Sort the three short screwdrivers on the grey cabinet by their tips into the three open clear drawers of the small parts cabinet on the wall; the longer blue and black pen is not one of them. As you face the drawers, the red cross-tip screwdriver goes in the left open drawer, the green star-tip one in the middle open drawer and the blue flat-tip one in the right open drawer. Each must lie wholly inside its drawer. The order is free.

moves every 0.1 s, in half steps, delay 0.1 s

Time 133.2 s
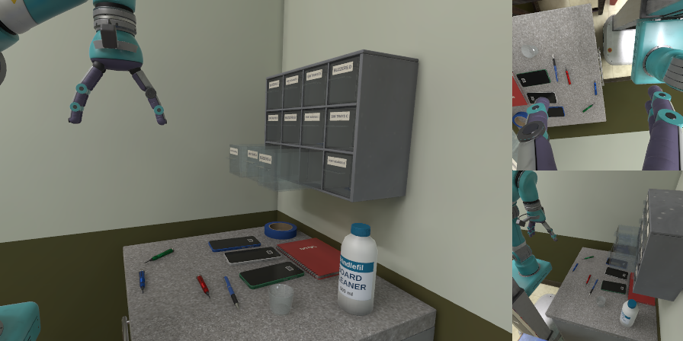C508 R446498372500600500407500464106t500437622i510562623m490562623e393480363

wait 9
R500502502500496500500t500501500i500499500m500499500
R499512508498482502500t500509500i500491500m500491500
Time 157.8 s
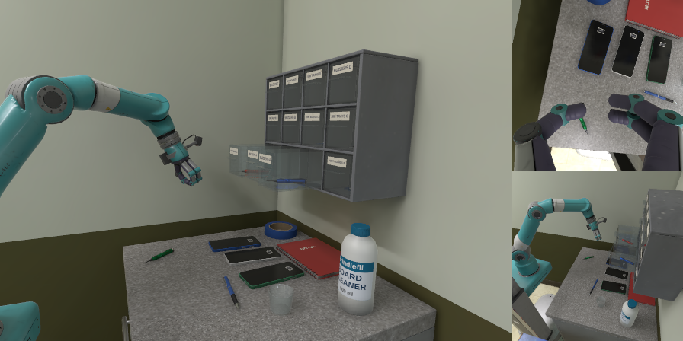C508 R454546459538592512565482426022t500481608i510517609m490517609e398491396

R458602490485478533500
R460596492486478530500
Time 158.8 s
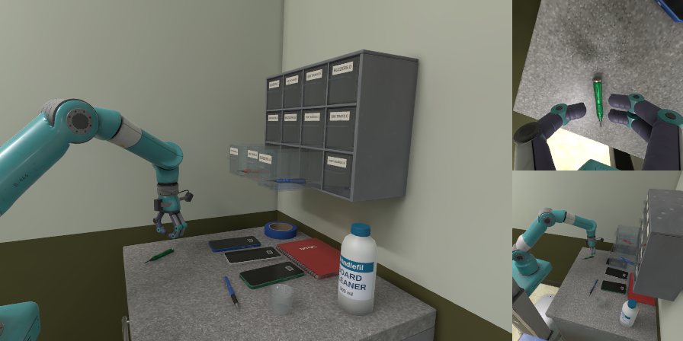C508 R439580456500600500585500447022t500481608i510517609m490517609e405500404

R500540500
R500552500
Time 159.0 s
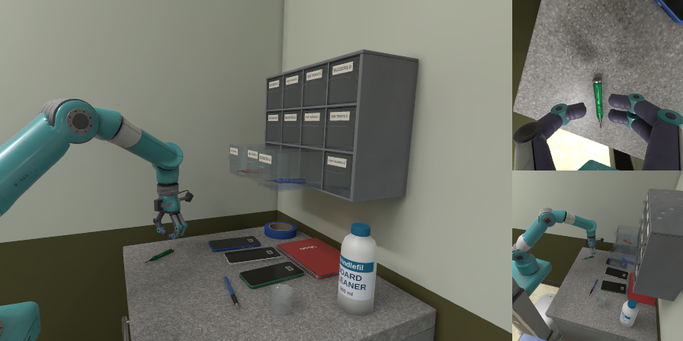C508 R439583456500600500585500448022t500481608i510517609m490517609e406502405

R500554500
R500542500
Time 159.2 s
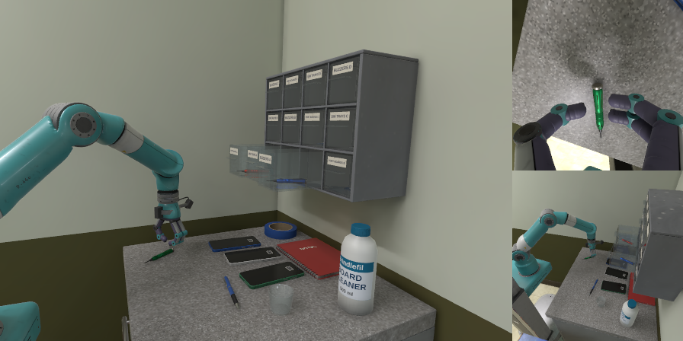C508 R439587456500600500586500448022t500481608i510517609m490517609e407503406

R500528500
R500514500
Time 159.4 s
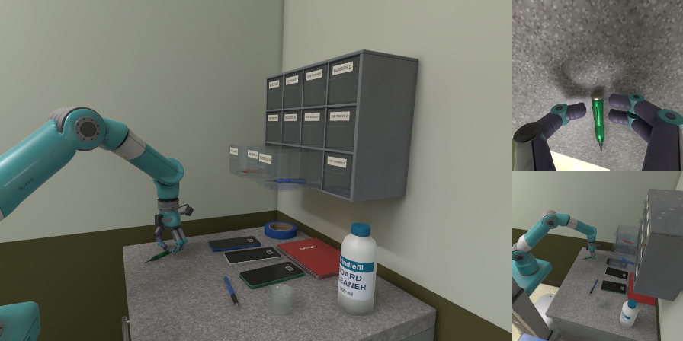C508 R439592456500600500585500448022t500481608i510517609m490517609e407504407

hold
hold
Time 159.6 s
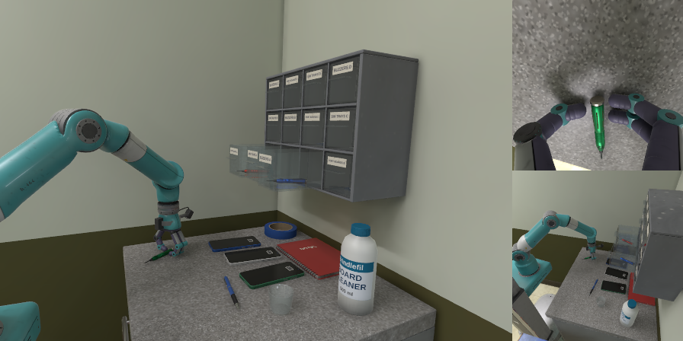C508 R439594456500600500585500448022t500481608i510517609m490517609e408505408

Rt500506500i500496500m500496500
hold
Ri500496501m500496501
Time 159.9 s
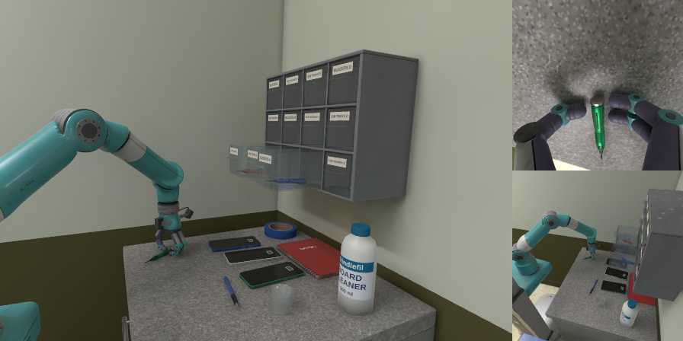C508 R439594456500600500585500448018t500484608i510516609m490516609e408505408

Rt500503501i500496501m500496501
Ri500496501m500496501
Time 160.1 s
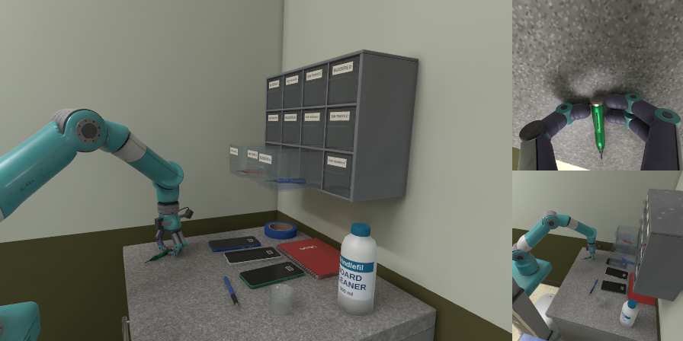C508 R439594456500600500585500448013t500486608i510514609m490514609e408505408

Rt500497500i500495500m500495500
Rt500499500i500499500m500499500
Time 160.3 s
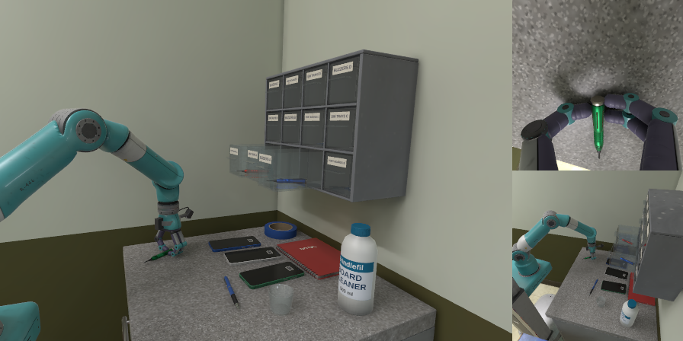C508 R439594456500600500585500448011t500487608i510512609m490512609e408505408

Rt500503498i500498499m500498499
Rt500508496i500497498m500496498
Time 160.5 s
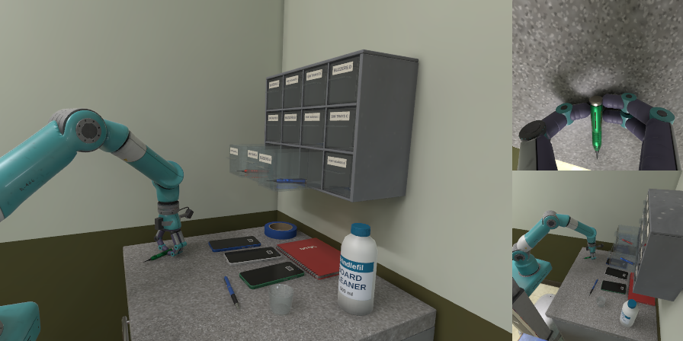C508 R439594456500600500585500448011t500485608i510511609m490511609e408505408

Rt500509495i500494497m500494497
hold
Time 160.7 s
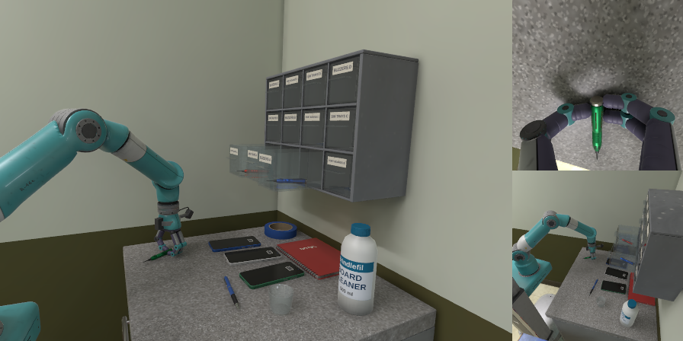C508 R439594456500600500585500448009t500488607i510511609m490511609e408505408

Rt500508497i500493497m500493497
Rt500507497
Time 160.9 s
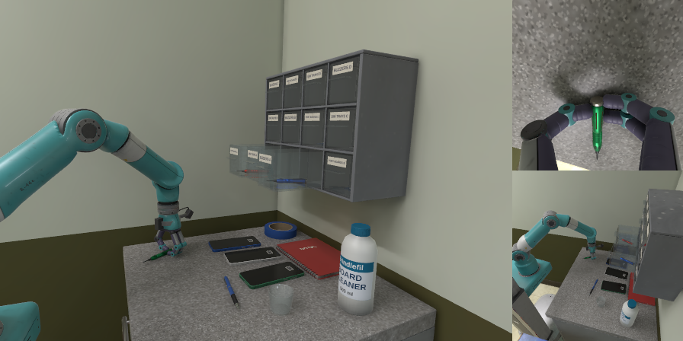C508 R439594456500600500585500448008t500489606i510511609m490511609e408505408

hold
hold
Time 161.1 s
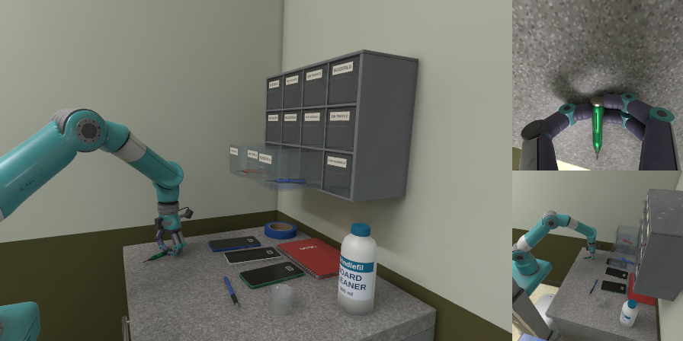C508 R439594456500600500585500448007t500489607i510511609m490511609e408505408

R500488500
R502470500
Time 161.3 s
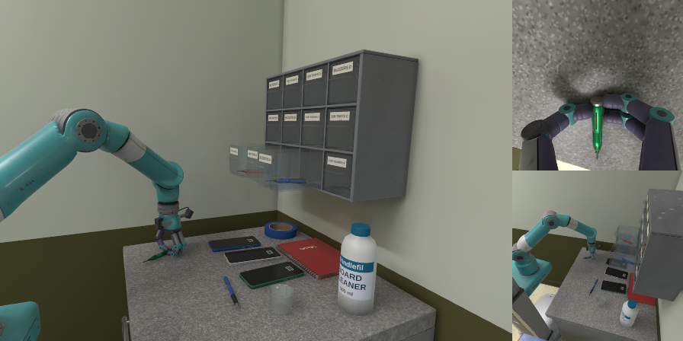C508 R439594456500600500585500448007t500489607i510511609m490511609e408505408

R510448498501504494500
R522432497504510487500t500508496i500493497m500493497
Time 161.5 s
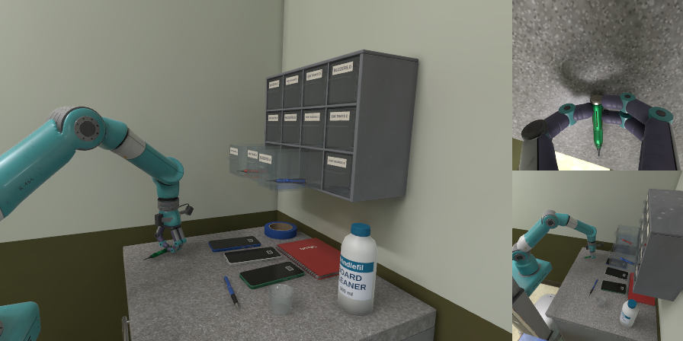C508 R440588456502600500585499447007t500489607i510510609m490510608e407502406

R532420495507514483500
R540412494509518478500
